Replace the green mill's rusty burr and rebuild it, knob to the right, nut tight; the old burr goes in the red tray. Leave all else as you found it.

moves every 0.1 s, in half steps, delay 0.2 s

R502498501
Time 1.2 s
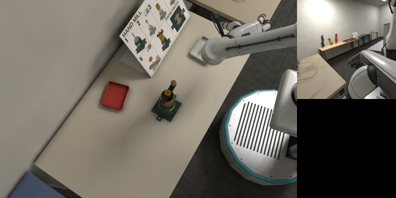C569 R589755432512565575598480501136t521485675i530648677m506649678r482650673l460647646e644683372

hold
Ri501500500m501500500r500485502l500497502
Ri503500500m502500500r501441491l502469509
Rm503500500r502416458l509424494
Ri503501500r503428424l511413455
Rr501466432l506444432
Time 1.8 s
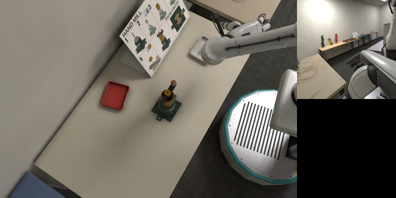C569 R589755432512565575598480501136t521485675i533648677m508649678r484575648l466591651e644683373

Rr501493463l502483450
Rr501500491l499502478
Ri500499500r501500498l501501494
R496500495498496499500t500506502i500494501m500494500l501501495
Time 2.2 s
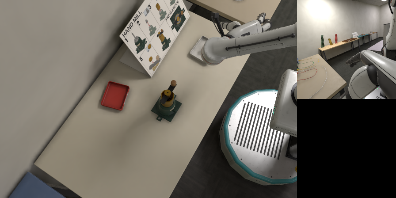C569 R589755432513565575598480501136t521484675i534648677m509649678r486557595l469555588e644683373

R484502484495488497500t500511502i500489501m500488500
R472502473492482494500t500511501i500492499m500488500
R465500466488478492500t500511500i500496498m500488500
R459502464487474491500t500509499i500495498m500488500
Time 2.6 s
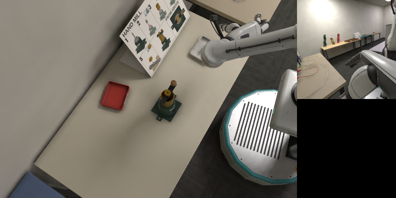C569 R585756428509567573597477509121t522494677i533635680m509639678r486557594l470556585e644683371

R459504464487472491500t500511500i500490500m500488500
R460502463487474491500t500512500i500488500m500488500
R460502463488474492500t500512500i500487500m500488500
R459502464488474492500t500511500i500488500m500488500
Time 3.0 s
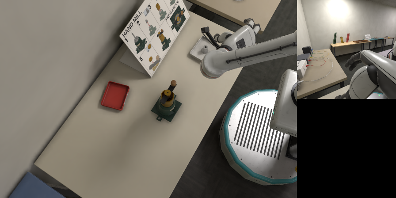C569 R575757420501574567591472530096t522507677i533625678m509624678r486557594l470556585e643683369

R459502464487474491500t500510500i500488500m500488500
R459502464487474491500t500510500i500488500m500488500
R459502464488472492500t500510500i500488500m500488500
R459502464488472492500t500509500i500488500m500488500
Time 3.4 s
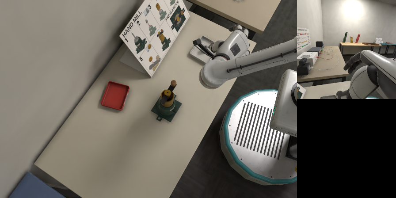C569 R565758411494580560581469549068t522520677i533610678m509609678r486557594l470556585e642684366

R459500464487474491500t500509500i500488500m500489500
R459500464487474491500t500510500i500495500m500495500
R457502463487472491500t500510500i500495500m500497500
R457502463488472492500t501511498i499493499m500493498r500500498l501500499
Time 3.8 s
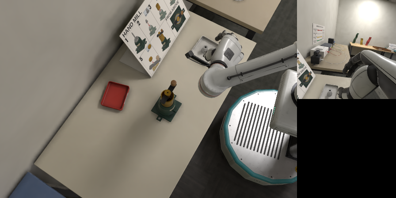C569 R556759403490586550568469567043t522532677i533596678m509595678r486557594l470556585e641685364

R459502464488474492500t500501500i500498500m500499500r500500499l501500500
R459500464488474492500t500504499i500498499m500498499
R459500464488472492500t501517496i499492498m500493498r500501497l500500498
R459502464488472492500t499500500i500501500m500501500r500500501l500500501
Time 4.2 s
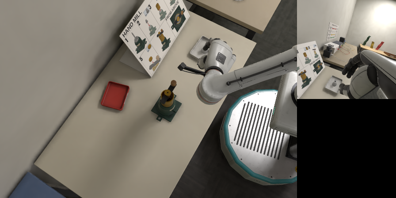C569 R546760394487590541551471581033t522539676i533593678m509593677r486557593l470556584e639686362

R457502463487474491500i501503501r500500501l500500501
R457502463487474491500
R458502466488472492500t500496501
R459502464488472492500
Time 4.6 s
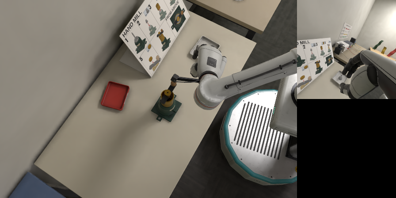C569 R536761385488595530532475591032t521540676i534593678m509593677r486557594l470556585e636687360

R457500463487472494500
R458500466487472494500
R458502466487472494500
R457502463487474494500
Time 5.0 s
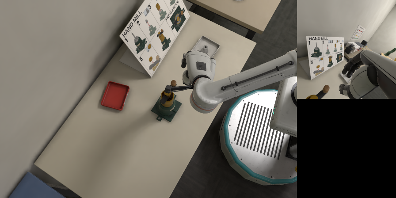C569 R526763376490598520510481598033t521539676i534594678m509594677r486557594l470556585e633689359

R457502463490474493500
R457506463490472493500
R458510466489472495500
R469518474489480498500
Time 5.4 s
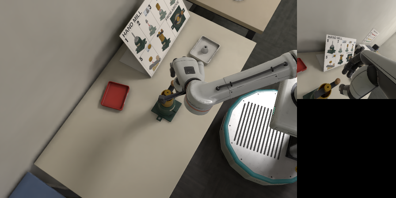C569 R515765366494599509487490599033t521539676i534594678m509594677r486557594l470556585e628691357

R486526488493490500500
R497522498
R502510501499498502500
hold
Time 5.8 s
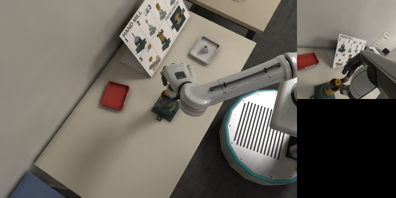C569 R512769363495600505480494598033t521539676i534594678m509594677r486557594l470556585e626693357

hold
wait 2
R503496502
R505496503
R505496503
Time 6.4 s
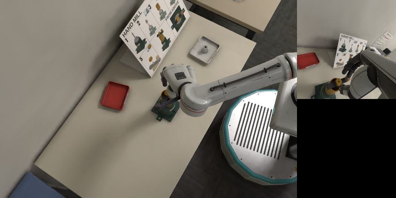C569 R512769363495600505479494598033t521539676i534594678m509594677r486557594l470556585e626693357

hold
hold
R502500501
R499510504t500503500i500499500
R495520507t501507499i499497500m500498500r500500497l501500498
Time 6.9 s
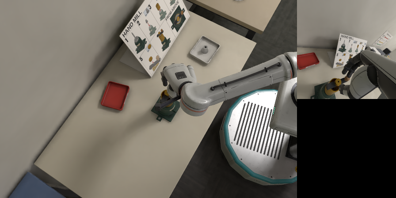C569 R512769364495600505479494598033t521539676i534594678m509594677r486557594l470556585e626693357

R495526507t500502500i500499500m501500500r500501500l501500500
R497528505t500498500r500500501
R498532503l500500501
R502530501i500501500
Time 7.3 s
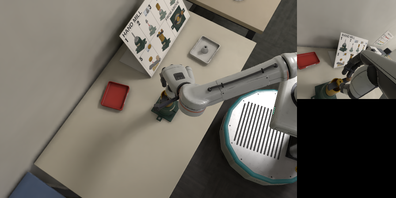C569 R511775365495600505479494598029t522542676i534592678m509593677r486557593l470556584e625694357

R503522502
R503514502
R502510501499500502500
R503510499
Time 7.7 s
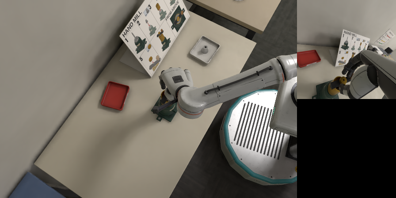C569 R511780365495600505479494598032t521540676i534593678m510594677r486557594l470556585e623695357

R504510501
R503508502
R502506501m499500501
hold
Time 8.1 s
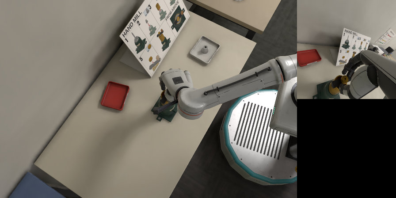C569 R511782365494600505479494598032t521540676i534593678m509593677r486557594l470556585e623695357

Rm499501502
Rm500501502
R504504501t500502500i500497500m500500501
R504500501t500504500i500495500m500497501
R504494501
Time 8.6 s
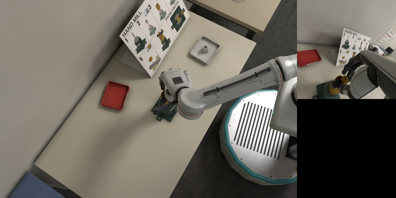C569 R510782365494600505479494598031t521540676i534593678m509592677r486557594l470556585e623695357

Rt500503500i500495500m500496500
Rt500503500i500495500m500495500
Rt500503500i500495500m500495500
Rt500498500i500499500m500496500
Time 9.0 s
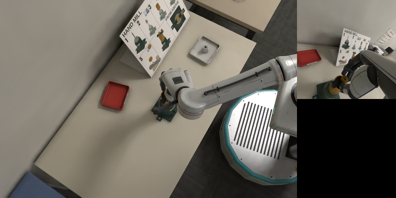C569 R511782365494600505479494598022t522543676i534587678m509588678r486557594l470556585e623695357

Rm500495500
Rt500506499i499496499m500498499r500500499
Rt501518496i498491497m500493497r500500496l500500497
R503498499t502527492i498486495m500489494l501500496
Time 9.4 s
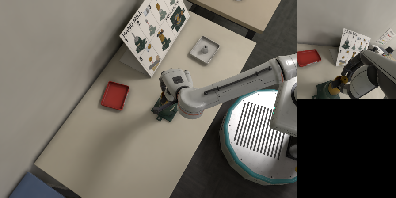C569 R510782365494600505479494598020t522543677i534585678m509585678r486557594l470556585e623695357

Rt502520494i498489496m500491495r500500496l501501496
Rt502518495m499491496r500500496l501501496
Ri498490497r500500496
R502496501500494500500r500501496l501501497
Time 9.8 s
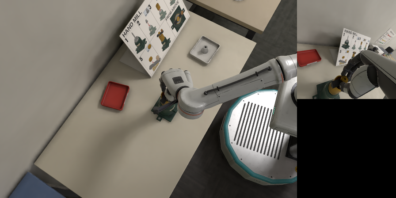C569 R510782365494600505479494598018t522545676i534584678m509585677r486557588l470557579e623695357

R503496499500486500500r500501496l500501497
R504496501500472500500
R503496502500460500500m500492496r500501496l500501497
R503496502502448501500t501520494i498488496m500491496r499501496l500501497
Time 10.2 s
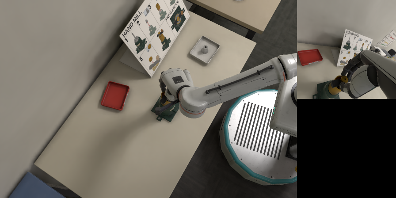C569 R511782365495600504469495595018t522545676i534585678m508585678r486558584l470558576e627692358

R503496502502438501500t502523492i497487495m500490495l500501497
R503496502499432502500t502526491i497486495m500488495r499502498l500501498
R503496502499430502500
R505496503499432502500r500502499
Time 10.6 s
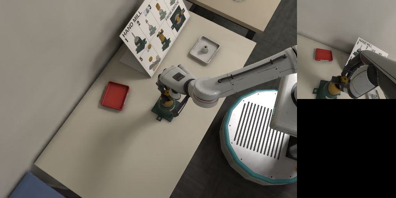C569 R511782365494600501426495567017t522546676i533585678m509585677r486559580l469559573e638686363

R506496502499440502500r500502499
R505496503499448502500
R503498502499456502500
R503498502499460502500
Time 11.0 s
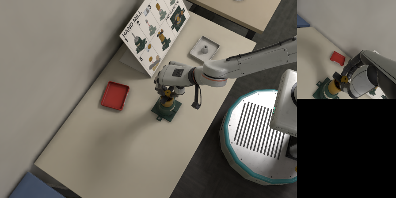C569 R511782365494600498406495534017t522546676i534585678m509585678r486561579l469560572e644683368

R503496502499464502500
R503496502499470502500
R503496502499484502500
hold
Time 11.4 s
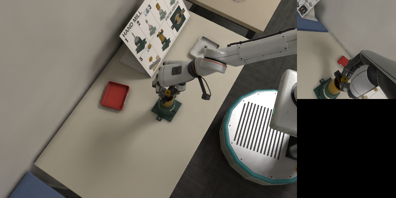C569 R511782365494600497400494506017t522546676i534585678m509585678r486561579l469560572e645683370

Rt501521494i498487496m499490496
Rt501517495i498489496m499492496
hold
Rt501516496i498490497m500492497
R503496502t500507498i499495499m500497499
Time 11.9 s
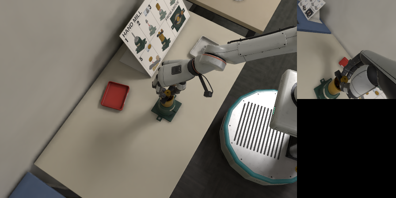C569 R510782365494600496400494505020t522544676i534586679m509586679r486561579l469560572e645683371

R502496504t500500499i501500500m500500501
R502496504t500499500i500501500m500501500
Rt500499500i500502500m500502500
R503496502t500499500i499502500m500503499
Rt500497500i500504500m500504500
Rt500497500m500503500
Rt500498500i500504500m500503500r500499502l500499502
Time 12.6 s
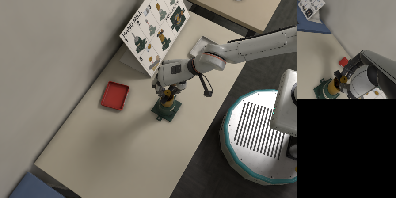C569 R511781365494600496400494505026t521542676i534589679m509589678r486561579l469560572e645683371

Rt500501500i500502500r500498506l501497504
Rt500501500r500498505l501497508
Ri500500499r500498509l500499505
R493496510r500500506l500499503
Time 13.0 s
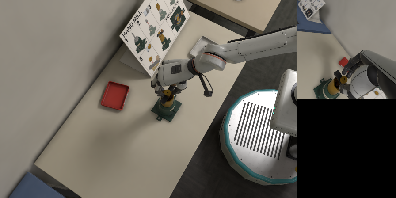C569 R511781365494600496400494505029t522541676i534592679m509591678r486559585l469556578e645683371

R480496525r500500505l501500502
R472496530r500500503l501500502
R469496520l501500502
R469496506t500505499r500499502l500500502
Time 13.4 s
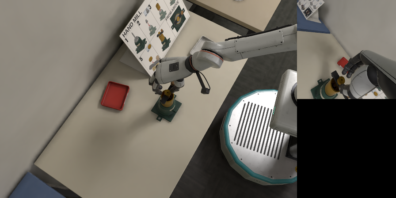C569 R506781370495600496400495505033t520537677i534592678m509592678r486558591l469556581e642684372

R470496491t502506499r500499502l500500502
R476494479t503507499l500500502
R486494468
R502494462499500502500t506503500l501499501
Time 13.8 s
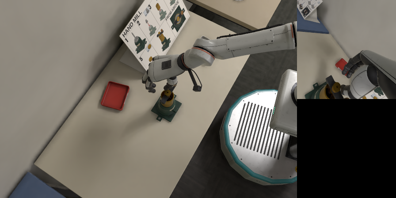C569 R500781368494600496400495505027t518544676i534592678m509592678r486557594l469556583e636686372

R516498463t506499501
R528498473t505496501
R536500486t504493502
R539502503t501489503
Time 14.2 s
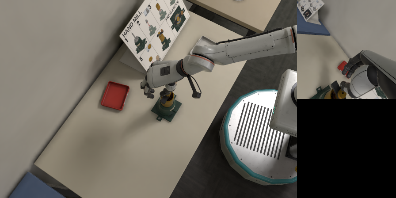C569 R502780362494600496400494505018t525552674i534592678m509592678r486557594l470555584e638686370

R537502516t498487503
R527504528t494487502
R514502536t491489501
R498502538t490495500
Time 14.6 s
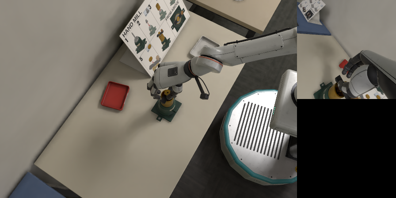C569 R508780364493600496400494505030t529540677i534592678m509592678r486557594l470555584e643683370

R484498530t492501500
R476498517t496502500
R471498507t499504500
R473498493t502505499
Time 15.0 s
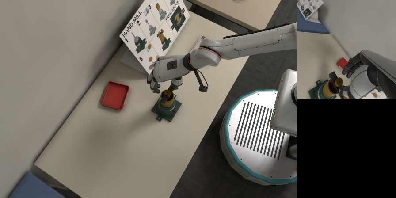C569 R504781370494600495400494505035t518535678i534592678m509592678r486557594l470555584e640685372

R478496480t504507499
R489494470t505506499
R501494464t506504499
R515494464t510502500
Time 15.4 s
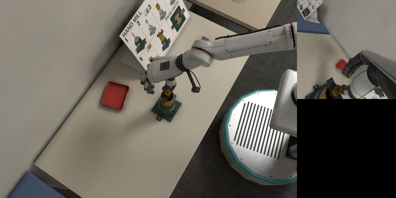C569 R499780367494600496400495504028t514542676i534592678m509592678r486557594l470555584e636687371

R529496472t510497501
R536498486t506493502
R540502501t503490503
R536506515t499487503
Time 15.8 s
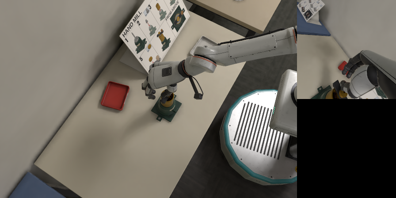C569 R503779361493600496400494505019t526551674i534592678m509592678r486557594l470555584e639685370

R527506528t496488503
R512506535t493490502
R500504539t490494501
R486500531t491500500
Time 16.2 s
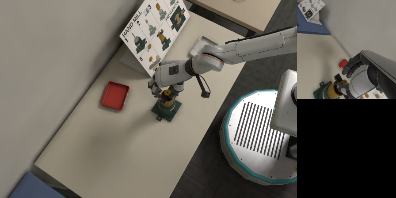C569 R508780366494600496400494505036t527534678i534592678m509592678r486557594l470555584e643683371

R475498522t494504499
R472498505t497505499
R471498492t500506499
R478496480t502506499
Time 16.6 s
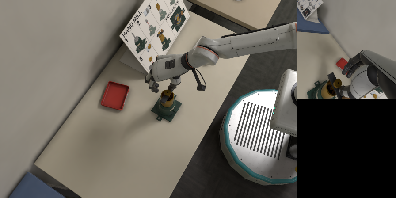C569 R502781370494600495400495505034t516536677i534592678m509592678r486557594l470555584e639685372

R486494471t505507499
R502492465t507506499
R516496463t508502500
R528498473t508497501
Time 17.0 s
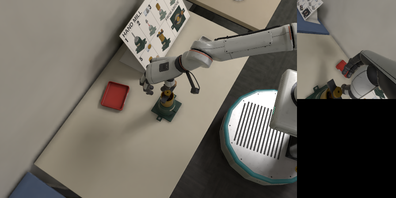C569 R499780365494600496400494504023t516547675i534592678m509592678r486557594l470555584e636686371

R536500486t506493502
R539504503t504490503
R537506516t500486503
R527508528t496486503
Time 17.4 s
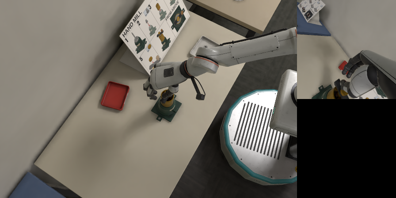C569 R505779361493600496400494505020t528550675i534592678m509592678r486557594l470555584e641684370

R515506537t492488502
R500504539t490493501
R484500533t491500500
R476498517t495502500
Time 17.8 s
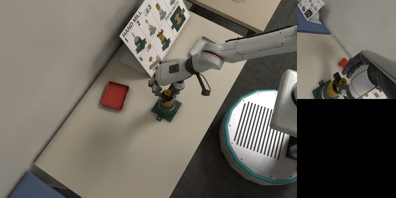C569 R507780369494600496400494505036t522534678i534592678m509592678r486557594l470555584e643684371

R471498507t497505499
R473496493t500505499
R478496480t502507499
R489496470t504506499
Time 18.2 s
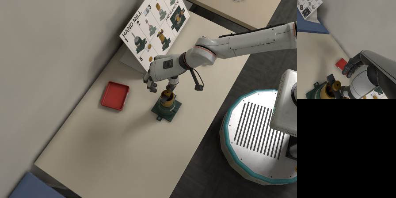C569 R501780369494600496400495505032t516538677i534592678m509592678r486557594l470555584e637686372

R502494465t506504500
R517496465t509502500
R529498472t510496502
R536500486t507492502
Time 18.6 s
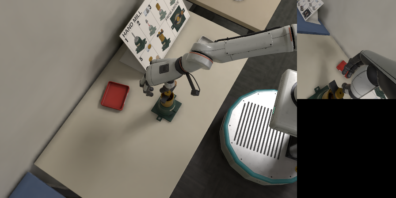C569 R500780363494600496400494504021t518549675i534592678m509592678r486557594l470555584e637686370

R542504500t504489503
R543506515t500486503
R540508527t496487503
R529506525t493490502
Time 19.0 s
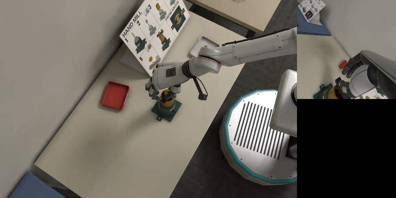C569 R507780362494600496400494505025t529545676i534592678m509592678r486557594l470555584e643684370

R514502512t494497500
Rt497503499
Rt499505499
Rt500505499
